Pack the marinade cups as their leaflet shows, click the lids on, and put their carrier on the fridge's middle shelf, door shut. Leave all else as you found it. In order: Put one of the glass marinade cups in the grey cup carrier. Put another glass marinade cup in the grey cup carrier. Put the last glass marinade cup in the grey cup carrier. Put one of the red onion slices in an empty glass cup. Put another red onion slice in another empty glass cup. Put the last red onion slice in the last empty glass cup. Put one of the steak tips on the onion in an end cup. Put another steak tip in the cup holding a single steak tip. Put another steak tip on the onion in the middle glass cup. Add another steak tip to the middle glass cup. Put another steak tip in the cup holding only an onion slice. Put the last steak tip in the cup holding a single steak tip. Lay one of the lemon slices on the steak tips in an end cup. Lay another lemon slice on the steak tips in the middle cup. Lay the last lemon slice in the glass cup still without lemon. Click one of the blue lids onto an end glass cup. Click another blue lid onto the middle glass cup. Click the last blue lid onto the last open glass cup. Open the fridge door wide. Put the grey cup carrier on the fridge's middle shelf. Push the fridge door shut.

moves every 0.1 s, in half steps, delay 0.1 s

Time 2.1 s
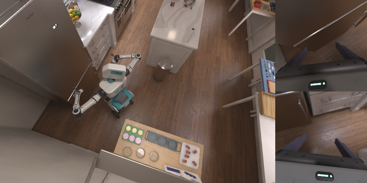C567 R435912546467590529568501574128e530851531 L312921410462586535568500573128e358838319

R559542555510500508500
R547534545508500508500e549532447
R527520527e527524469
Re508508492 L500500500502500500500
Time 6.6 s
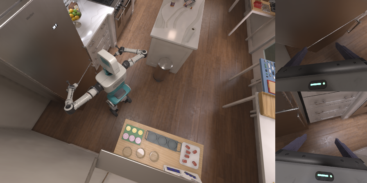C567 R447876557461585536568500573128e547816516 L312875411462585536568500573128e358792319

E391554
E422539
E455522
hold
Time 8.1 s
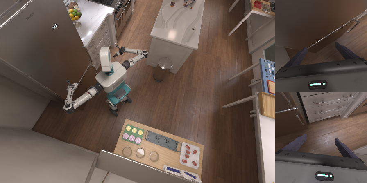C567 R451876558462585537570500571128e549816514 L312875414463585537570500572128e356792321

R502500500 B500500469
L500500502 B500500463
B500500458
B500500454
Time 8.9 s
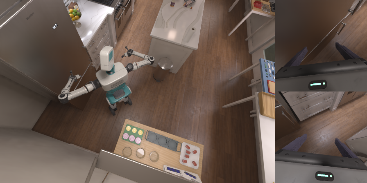C567 R487876554472585545585500552128e571816488 L316876450473585545585500552128e336793349

B500500433
L500500502 B500500429
B500500426
B500500424
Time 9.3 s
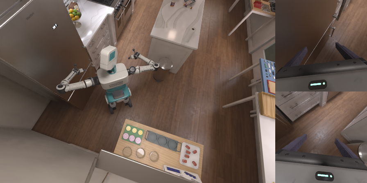C567 R515876545482585550594500534128e584816462 L327876478483585549594500534128e325793375

B500500422
B500500419
B500500417
R502500499 B500500416
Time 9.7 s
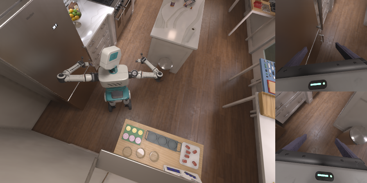C567 R545876527495585552599500510128e592816430 L346876507495585552599500510128e320793408

B500500416
R500500500 B500500416
B500500416
B500500416
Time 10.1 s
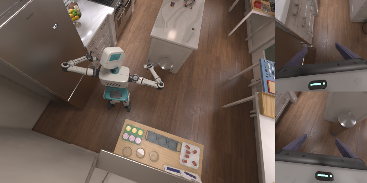C567 R572875500508585552599500484128e592816395 L374876532508585551599500484128e323793443

B500500416
B500500418
B500500420
B500500421
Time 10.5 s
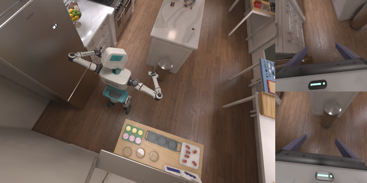C567 R590876468521585548591500460128e583816361 L407876549521585547592500460128e335793476

B500500423
B500500426
B500500430
B500500433
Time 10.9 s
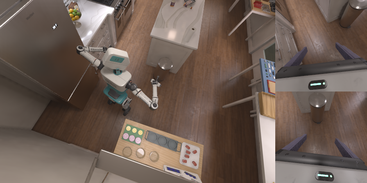C567 R599876435532585542579500439128e567816332 L440876557532585541580500439128e353793503

B500500436
B500500440
R500500502 B500500445
B500500449
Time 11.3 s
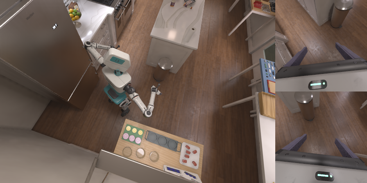C567 R601876407540585535566500425128e549816312 L469876557539585534566500425128e373793521

L498500500 B500500453
B500500458
B500500464
B500500469
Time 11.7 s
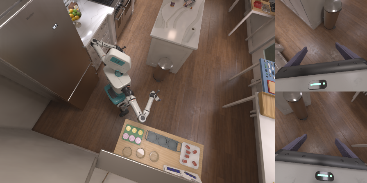C567 R598876386544585529554500416128e534816300 L490876554544585528554500416128e389793532

B500500475
R500500502 B500500480
L498500500 B500500486
R500500502 B500500491
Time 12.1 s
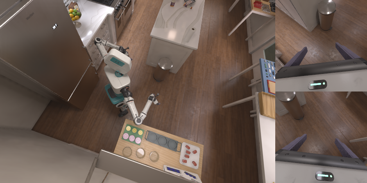C567 R596876375546585525547500412128e524816294 L501876551546585525547500412128e399793537

hold
hold
hold
B501500498
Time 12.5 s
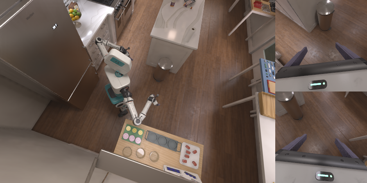C567 R595876373547585524546500411128e523816293 L503876550546585524546500411128e401792538

B505500495
B511500491
B517500487
B523500482
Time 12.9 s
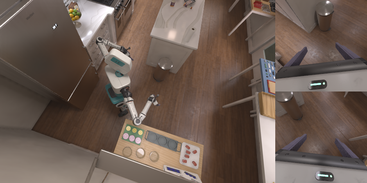C567 R596875372547585524545500410128e523816293 L506875550547585523545500411128e405792539

B528499478
B532499474
L502500499 B537499470
R499500498 L502500499 B542499466
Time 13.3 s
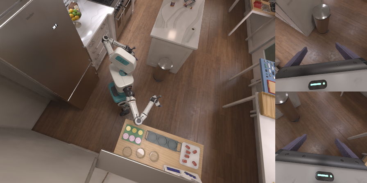C567 R604875368549585520539500408128e526816294 L526876552548585520539500408128e424792547

B546498463
B550498460
B554498456
B558498453
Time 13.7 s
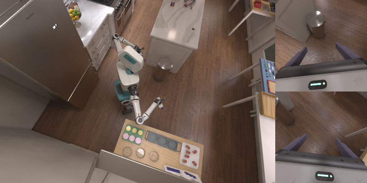C567 R616875359551585515528500404128e530816295 L560875551550585514528500404128e457793559

B561497451
L502500499 B563497449
B566497446
B568496444
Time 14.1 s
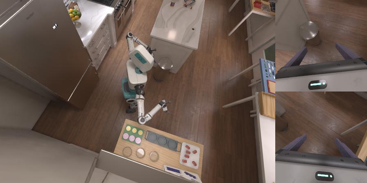C567 R631875347552585507513500401128e536816296 L604876545552585507514500401128e504793567

B570496443
R500502497 B572496443
B573496442
B573496441
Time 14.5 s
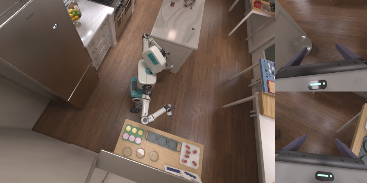C567 R645875329553585498496500400128e543816296 L653876529552585498496500400128e558793569

B573496441
B572496441
B572496441
B571497442
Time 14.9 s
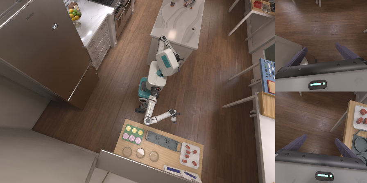C567 R657875308551585488478500402128e550816294 L701876504551585488478500402128e615793560

B569497444
B567497446
B565497447
B563497449
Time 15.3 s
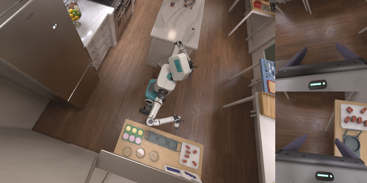C567 R664875287549585480461500408128e556816292 L741876472548585480462500408128e666793542

B560497452
B556497455
B552498458
B548499461
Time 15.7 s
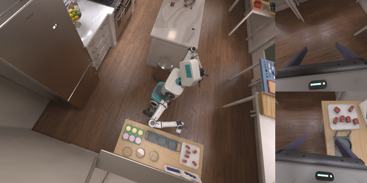C567 R667876268545585473448500415128e561816289 L771876439544585473448500414128e708793520

B544499464
B540499468
R500500500 B535499472
B530499476
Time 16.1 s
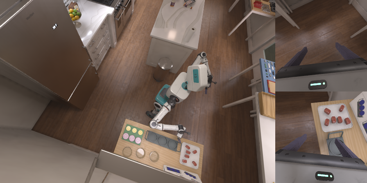C567 R668876253542585468439500421128e565816286 L790876412541585468439500421128e736793499

B525499480
L500500502 B520500484
R502500502 L499500504 B514500488
B508500493
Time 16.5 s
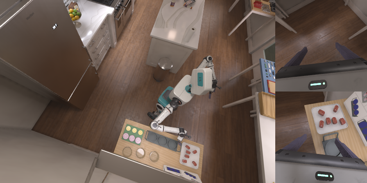C567 R668876245539585465434500425128e567816284 L800876395539585465434500425128e751793486

B503500497
L498498500
hold
hold
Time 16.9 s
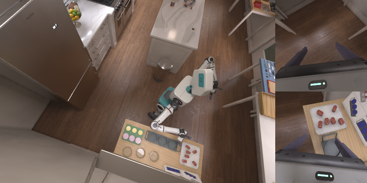C567 R667876244539585465433500426128e567815283 L801876392539585465433500426128e754792483

R500500498
hold
hold
hold
B500500498
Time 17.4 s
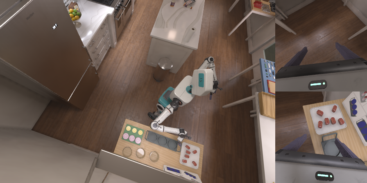C567 R667876244539585465433500426128e568815283 L801876392539585465433500426128e754792483

B500500492
B500500484
B501500475
R498500500 L500500498 B501500466
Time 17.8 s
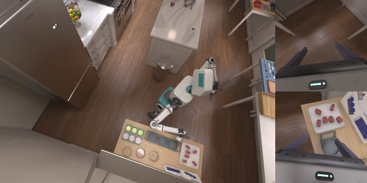C567 R663876243538585463430500428128e565815286 L801876387537585463431500428128e756792481

B501500458
B501500452
R498500500 B502500445
L500500498 B502500439
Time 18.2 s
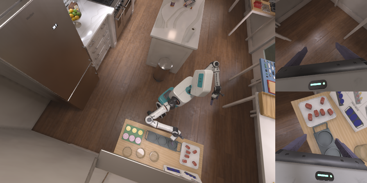C567 R643875243533585459421500438128e553816297 L800876367532585459422500438128e767793468

B502500433
B501500428
B502500425
R498500500 B502500422
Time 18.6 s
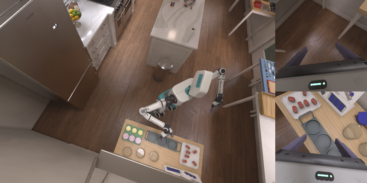C567 R614876249523585453410500456128e538816320 L793876337523585453410500456128e782793443

B502500420
B502499419
B502499419
B502500420
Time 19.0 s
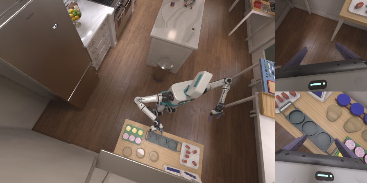C567 R581875263511585448402500479128e525816350 L777876304511585449402500479128e792793410

B502500422
L500500500 B502500424
B502500428
B502500432
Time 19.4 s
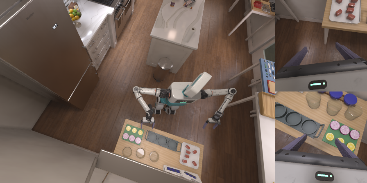C567 R554876284499585447400500503128e521816382 L754876277498585448400500503128e794793376

B502500438
B501500444
R501500498 B501500450
L502500501 B501500457
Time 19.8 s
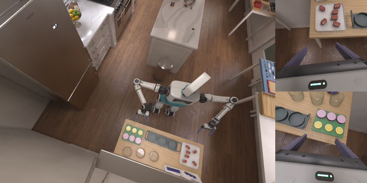C567 R538876304489585448402500521128e523816408 L733876261489585449402500521128e790793349

L502500501 B501500465
B501500474
B501500482
R501500498 B500500490
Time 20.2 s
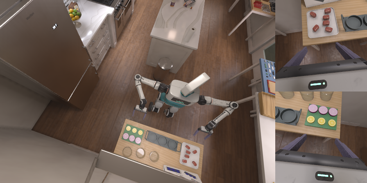C567 R530876315484585450405500531128e526816422 L720876254484585451405500531128e785793335

L502500501
R501500498
hold
hold
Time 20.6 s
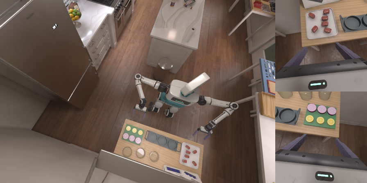C567 R530875317483585450405500532128e526815424 L719876253483585451405500532128e784793333

hold
E502501
E518508
E547520
E581535
